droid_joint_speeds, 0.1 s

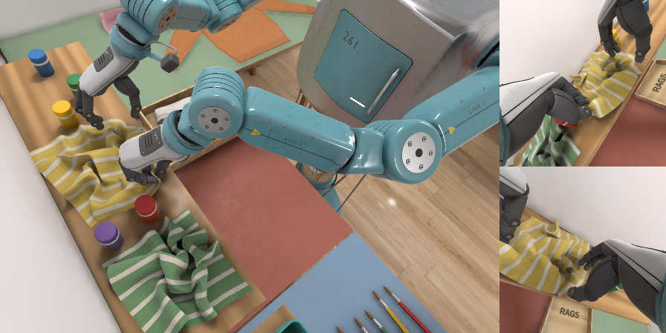R joints 62 15 -33 80 20 -92 42, 627 -171 382, 3 10 -99, 97 -24 1, 51, tips 14 13 124, 22 80 126, 4 79 126. L joints 77 0 -54 54 45 -72 23, 629 -22 382, -3 -7 -100, -93 38 0, 0, tips 15 -39 124, 22 -51 126, 5 -49 124. Torso joints 432. Base. Camera 701 261 866, -39 -35 -85, -79 61 11

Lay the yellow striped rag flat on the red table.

[0.00, -0.05, -0.04, 0.01, -0.19, -0.11, 0.23, 0.48, 0.000, 0.000, 0.000, -0.003, -0.011, -0.009, 0.000, 0.000, 0.000, 0.00, -0.01, 0.00, 0.00, 0.00, 0.00, 0.00, 1.00, 0.000, 0.000, 0.000, 0.000, 0.000, 0.000, 0.000, 0.000, 0.000, 0.000, 0.000, 0.000, 0.00]
